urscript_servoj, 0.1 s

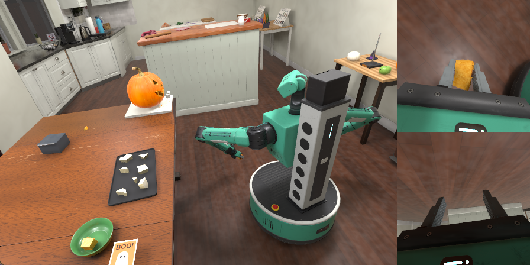R joints -33 74 -26 116 -28 -32 -81, 370 -453 219, 71 0 -71, 0 100 0, 70. L joints 77 33 -132 92 -41 4 -60, 526 94 209, 13 -64 -76, -92 -35 14, 31. Torso joints 173. Base. Camera -825 873 1489, 80 -25 -54, -37 -92 -12
servoj([-0.5727, 1.2885, -0.4551, 2.0203, -0.4853, -0.5640, -1.4146]) # right
rq_move(93) # right
servoj([1.3495, 0.5762, -2.3086, 1.6126, -0.7201, 0.0782, -1.0472]) # left
rq_move(184) # left
set_torso([0.173])
set_base([0.000, 0.000, 0.0000])

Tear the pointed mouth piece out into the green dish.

servoj([-0.5695, 1.2884, -0.4581, 2.0193, -0.4854, -0.5642, -1.4146]) # right
servoj([1.3489, 0.5763, -2.3072, 1.6118, -0.7200, 0.0792, -1.0481]) # left
rq_move(190) # left
set_torso([0.178])
set_base([0.000, 0.000, 0.0001])
